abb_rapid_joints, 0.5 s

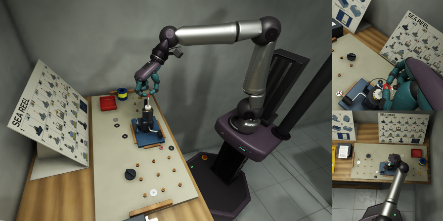R joints 60 13 23 87 26 57 -36, 494 -231 1082, 1 21 -98, 99 -14 -2, 4, tips 18 33 106, 19 59 108, 6 45 64, -10 42 57, -22 41 52. Torso joints 576. Base. Camera 809 232 1484, -52 -57 -64, -79 61 9
MoveAbsJ [59.7,12.6,22.6,86.5,26.3,57.3,-36.3], vmax, fine, tool0;
g_MoveTo 4.0;
Set_thumb [18.1,32.9,106.3];
Set_index [18.6,59.3,108.0];
Set_middle [6.2,44.5,64.0];
Set_ring [-9.9,42.1,57.4];
Set_little [-21.8,40.9,52.3];
Set_torso [576.3];
Set_base [0.0,0.0,0.0];

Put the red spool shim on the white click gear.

MoveAbsJ [60.2,14.0,22.5,86.1,27.6,58.6,-36.4], vmax, fine, tool0;
g_MoveTo 0.4;
Set_thumb [18.1,35.5,104.7];
Set_index [19.1,56.1,106.5];
Set_middle [6.2,44.5,63.9];
Set_ring [-10.0,41.5,57.5];
Set_little [-21.5,40.9,52.3];
